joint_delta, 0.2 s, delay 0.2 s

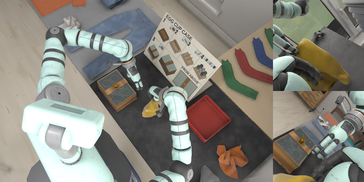R joints 62 13 -34 95 101 -106 12, 430 85 247, 0 4 -100, -3 100 4, 0, tips 12 34 104, 18 46 105, 4 47 105. L joints 57 79 -55 114 132 -65 -32, 411 210 212, 0 -4 -100, -6 100 -4, 43, tips 13 -12 105, 18 -67 105, 4 -67 105. Torso joints 265. Base. Camera 122 -228 1228, 24 36 -90, 82 -57 0

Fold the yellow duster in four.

R500500500500500500500499t502517493i499488495m500494497 L501499500500499500502501t500500500i500500500m500500500
